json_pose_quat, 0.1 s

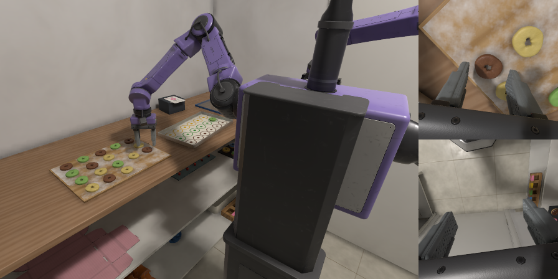R 355 55 267, 0 0 -100, 0 100 0, 94. L 50 624 48, 0 0 -100, -62 78 0, 53. Base. Camera -547 -98 534, 74 50 -46, 57 -82 2
{"right": {"position": [0.355, 0.055, 0.267], "rotation": [0.000, 0.000, 1.000, 0.000], "gripper": 0.094}, "left": {"position": [0.050, 0.624, 0.048], "rotation": [0.000, 0.329, -0.944, 0.001], "gripper": 0.053}, "base": [0.000, 0.000, 0.000]}

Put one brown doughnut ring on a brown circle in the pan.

{"right": {"position": [0.355, 0.056, 0.267]}, "left": {"position": [0.049, 0.625, 0.024]}}
